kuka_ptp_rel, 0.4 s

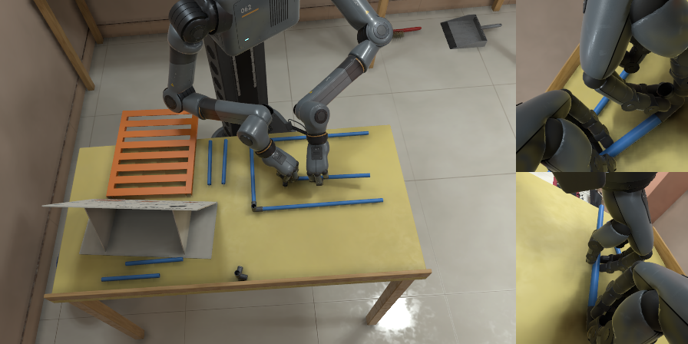R joints -7 22 -19 125 19 -73 1, 468 -169 814, -2 1 -100, 90 44 -1, 8, tips 17 34 123, 25 58 124, 6 59 124, -14 42 56. L joints 54 26 -80 97 20 -62 52, 535 -92 813, 13 15 -98, -77 64 0, 7, tips 16 -33 124, 24 -56 124, 6 -56 124, -14 -43 56. Torso joints 652. Base. Camera 1050 -575 2051, -45 23 -86, 55 83 -6

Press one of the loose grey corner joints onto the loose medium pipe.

R: GRIP(0.0)
L: PTP_REL {A1 0.04, A2 -0.29, A3 0.01, A4 0.10, A5 -0.07, A6 -0.38, A7 0.13}
L: GRIP(0.0)
